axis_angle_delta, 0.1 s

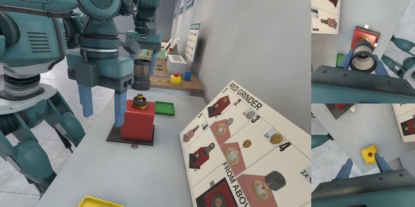R 481 -296 232, 1 0 -100, 99 -16 1, 66. L 488 -29 269, 1 -1 -100, -98 -21 0, 57. Base. Camera 624 -562 408, -12 89 -43, 98 19 11

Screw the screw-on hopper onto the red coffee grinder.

right position: 0.0 0.0 0.0; rotation: 0.89 0.45 0.10 0.1
left position: 0.1 0.0 -2.6; gripper: 4.7
base: 0.0 0.0 0.0
